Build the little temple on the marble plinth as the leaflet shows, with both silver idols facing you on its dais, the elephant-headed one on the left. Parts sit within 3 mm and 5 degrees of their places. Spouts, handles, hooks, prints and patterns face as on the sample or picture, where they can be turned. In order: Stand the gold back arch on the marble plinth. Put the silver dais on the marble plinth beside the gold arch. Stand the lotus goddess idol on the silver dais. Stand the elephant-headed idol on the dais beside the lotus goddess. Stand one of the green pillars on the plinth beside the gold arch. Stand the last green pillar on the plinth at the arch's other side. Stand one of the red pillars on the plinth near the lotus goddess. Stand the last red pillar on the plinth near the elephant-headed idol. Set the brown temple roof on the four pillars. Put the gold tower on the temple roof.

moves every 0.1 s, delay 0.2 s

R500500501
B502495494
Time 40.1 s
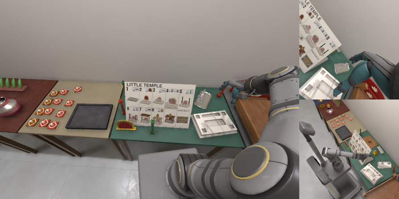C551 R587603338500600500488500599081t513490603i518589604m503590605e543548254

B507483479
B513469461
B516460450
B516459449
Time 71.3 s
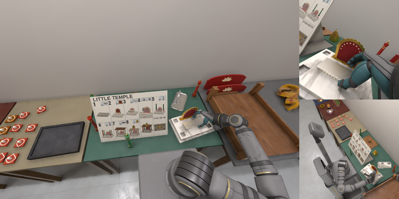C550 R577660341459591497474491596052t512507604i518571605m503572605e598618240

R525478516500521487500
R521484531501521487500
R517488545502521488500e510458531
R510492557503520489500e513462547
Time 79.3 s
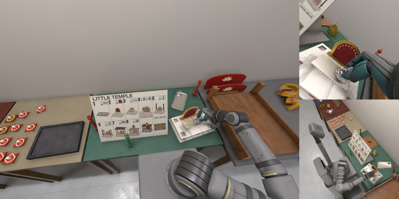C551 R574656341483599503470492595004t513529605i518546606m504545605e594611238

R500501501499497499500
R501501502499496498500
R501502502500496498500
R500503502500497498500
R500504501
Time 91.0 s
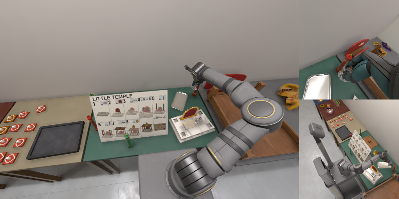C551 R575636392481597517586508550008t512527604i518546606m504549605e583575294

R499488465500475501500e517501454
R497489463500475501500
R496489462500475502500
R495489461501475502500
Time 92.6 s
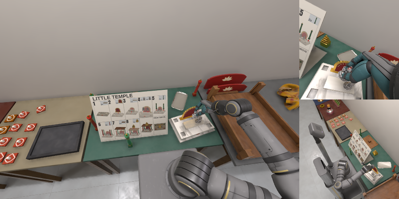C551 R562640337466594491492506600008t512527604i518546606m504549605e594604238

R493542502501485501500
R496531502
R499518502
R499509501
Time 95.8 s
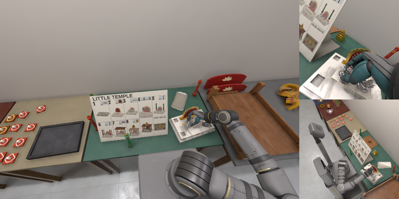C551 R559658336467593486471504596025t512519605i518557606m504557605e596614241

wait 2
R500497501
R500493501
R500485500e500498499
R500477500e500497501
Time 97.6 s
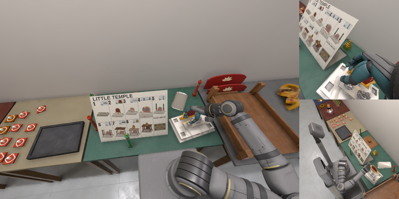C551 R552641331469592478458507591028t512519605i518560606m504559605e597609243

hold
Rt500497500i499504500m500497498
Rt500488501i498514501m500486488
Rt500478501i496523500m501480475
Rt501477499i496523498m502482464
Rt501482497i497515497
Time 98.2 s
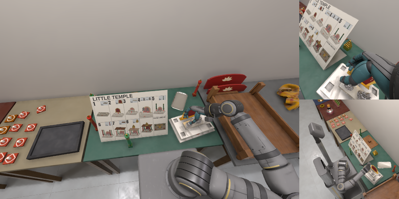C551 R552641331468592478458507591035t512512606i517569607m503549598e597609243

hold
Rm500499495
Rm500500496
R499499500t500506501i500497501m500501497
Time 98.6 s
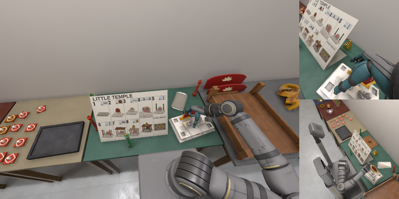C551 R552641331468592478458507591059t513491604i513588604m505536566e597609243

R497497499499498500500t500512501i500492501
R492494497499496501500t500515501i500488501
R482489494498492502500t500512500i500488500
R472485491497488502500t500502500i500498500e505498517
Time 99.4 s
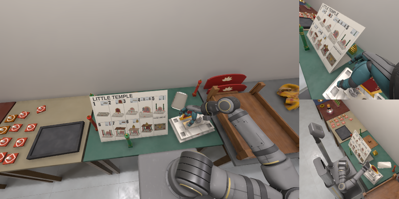C551 R542636328470591470446509583035t513508605i513572606m505537562e599608251

R435484493495480505500
R434487490496480505500
R434491485497481506500e494491556
R434494482498482506500e491494555
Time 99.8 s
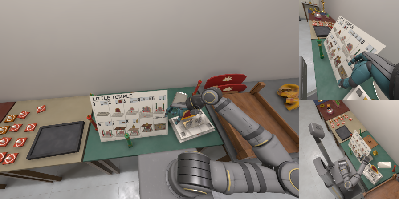C551 R522630325474587458428511568033t513508605i513571605m505537562e600603270

R434497479499483506500e487496555
R435500478499484506500
R435501477499485506500
R437502477499485506500
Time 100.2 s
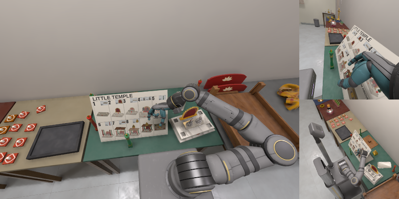C551 R501628319478585452415508552034t513508605i513571605m505537562e597600288

R441503479499487506500
R449505481499488505500
R462506486499491504500e474500534
R474506491499494503500
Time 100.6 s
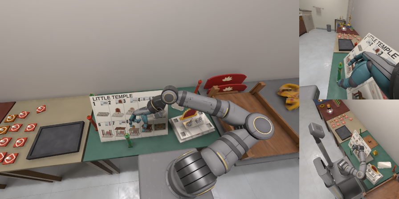C551 R481632313482583447407503537034t513508605i513571605m505537562e587600305

R486504495
hold
R498501499
hold
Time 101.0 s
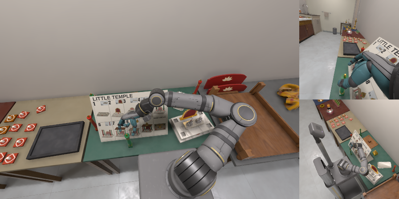C551 R472634309483582445405501530034t513508605i513571605m505537562e582601311

hold
hold
R500504501t500504500i500495500
R500509501501500501500
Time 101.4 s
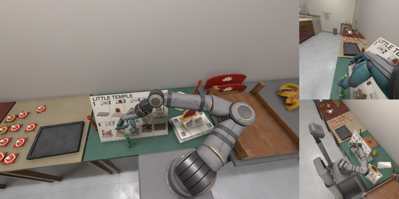C551 R472634309483582445405501530034t513508605i513571605m505537562e582601311

R500518501t500504500i500495500
R500525501t500504500i500495500
R500531500t500504500i500495500
R500532500t500504500i500495500
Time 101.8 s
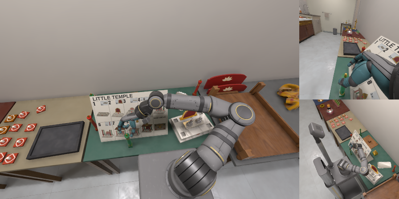C551 R472639309482582446405500530027t513512605i513565605m505537562e582602311

R501527500t499504500i499495500
R501520500t499504500i499495500
R501512500500500500500t500505500i500495500
Rt500505500i500494500
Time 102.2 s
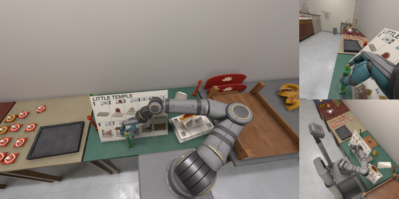C551 R472648309482582446405499530019t513516605i512559605m505537562e582604312

Rt500505500i500494500
R500500501t500505500i501494500
Rt500505500i501494500
Rt500505500i501494500
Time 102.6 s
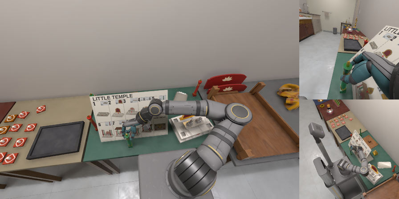C551 R472649309482582446405499530010t513522605i513552606m505537562e582604312

Rt500502500i500496500
Rt500505498i500495498m500500499
R500499500t500509497i501491496m500500497
R500498500t501511497i502490496
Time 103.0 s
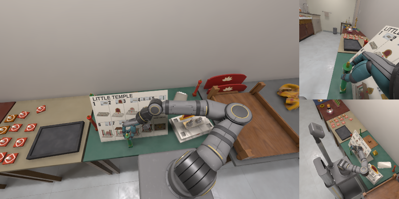C551 R472649309482582446405499530007t513524605i513549606m505537562e582604312

R500496500t501512497i502490496m500500497
R501493500m500500497e501502499
R501490500
R500488500i501489497m500500497
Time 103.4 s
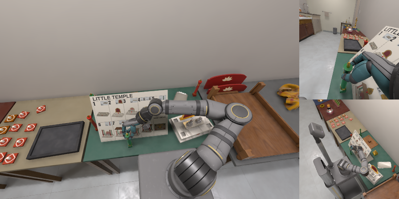C551 R472648309482582446405500530005t512525604i514548605m505537558e582604312

R500491500
Ri502489496m500500497
hold
hold
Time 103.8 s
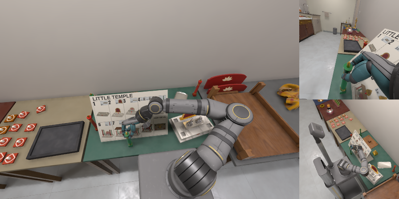C551 R472645309482582446405499530005t512525604i513548606m506537555e582604312

R500499501t502512497m500501498
hold
R503498501
R507495502
R518492505
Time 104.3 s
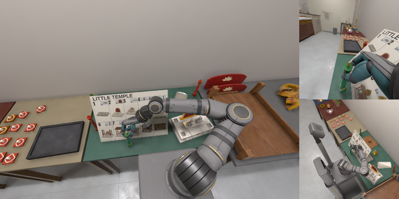C551 R472645309482582446405499530005t513525605i514549605m506538553e582604312

R532488510
R546486514499499501500
R558484518e529522459
R565484519e528524455
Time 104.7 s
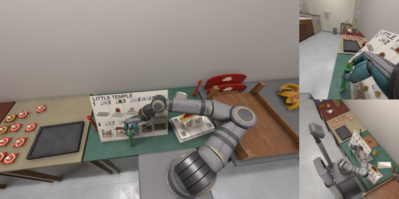C551 R478642311482582446405499530005t513526605i514549605m506538553e588606305

R569485520
R571485520499499501500
R572485521
R571483520499498502500e509509470
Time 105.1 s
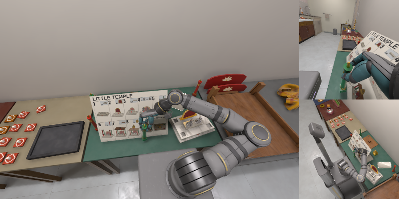C551 R498638317481582445405498530005t513526605i514549605m506538553e596613291

R571481520499498502500e506507477
R570482521500497504500e504509483
R569486526502497506500t503511497e502509491
R565495533504496509500
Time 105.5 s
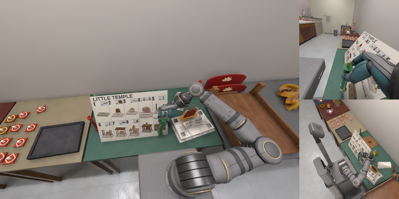C551 R521630323480581444404496529005t513526605i514549605m506538553e599614281

R558505541506495512500
R548514543506495513500
R537521540506495512500e493506523
R524523530505496509500e494503519
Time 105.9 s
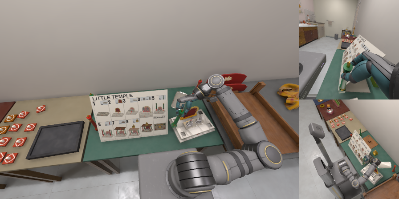C551 R541627334473581447404485525005t514525605i514549605m506538553e599617283

R513521518e496502512
R505516509
hold
hold
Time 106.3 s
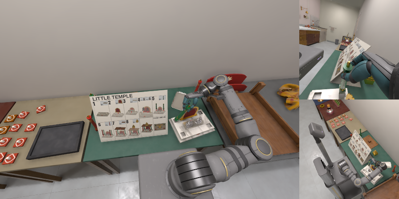C551 R549634343467580450406474520005t514525605i514549605m506538553e597618287

R500501501
hold
hold
R500500501501500501500
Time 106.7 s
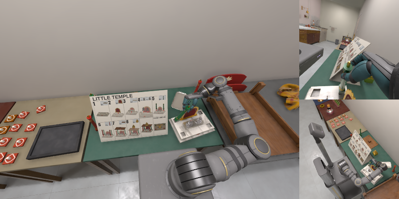C551 R549636343468580450405474520005t514525605i514549605m506538553e597619287

R500501501501499502500e501496498
R500502501501499503500e501494499
R500502501501499503500e501494499
R500503501
R500504501
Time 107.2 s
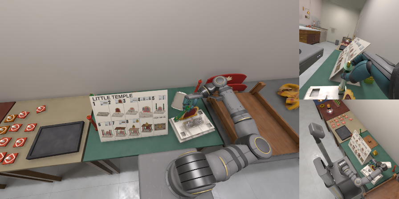C551 R549636343466580451406471518005t514525605i514549605m506538553e597617287

R501504500
R501503500
R502502499
R504501499
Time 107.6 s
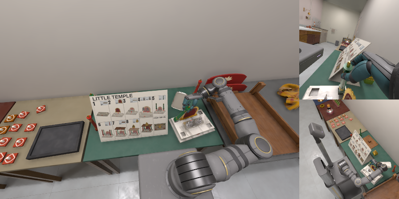C551 R549637343465580451406470518005t514525605i514549605m506538553e597617287

hold
R502501499
R500502500500500499500
R496504501500500497500
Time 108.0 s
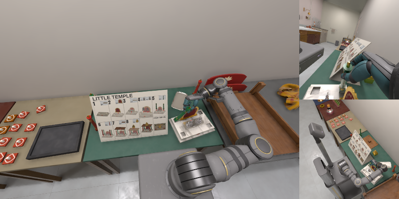C551 R550638343465580451406470518005t514525605i514549605m506538553e597617286

R488504503499500491500
R480503504497500484500
R473503505496500479500
R472504506496500478500
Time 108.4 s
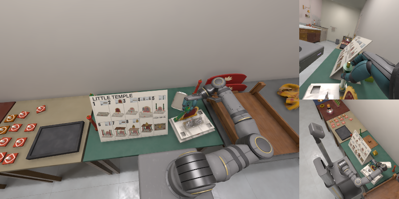C551 R548639344472582450404478518005t514525605i514548605m506538553e597615288

R479504504497500484500
hold
hold
R499501501
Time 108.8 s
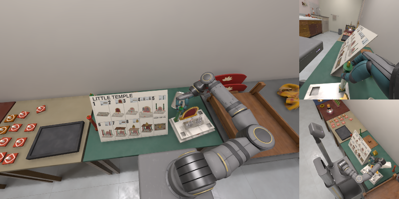C551 R541640345488584447402498519005t515525605i514548605m506538553e595608293

Rt500512496
hold
Rt500506498i500495498
Rt500500501i500499500
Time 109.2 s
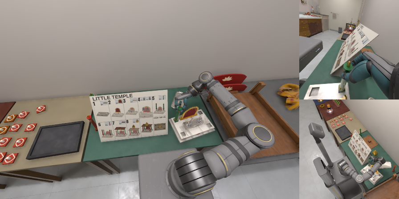C551 R541640345489584447402499519005t515525604i514549605m506538553e595608293

Rt500499500i500501500
Rt500498500i500501500
Rt500498500i500502500
R500500500t500497500i500503500
Rt500493500i500510500m500498503
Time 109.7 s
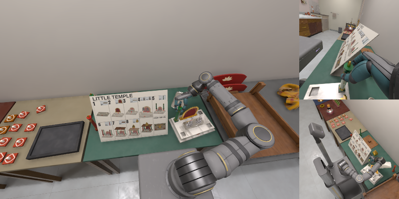C551 R541640345489584447402498519009t515523605i514550605m506538553e595608293

Rt499489500i499514500m500500505
Rt499492500m500500505
Rm500500505
Rt499499500m500500504
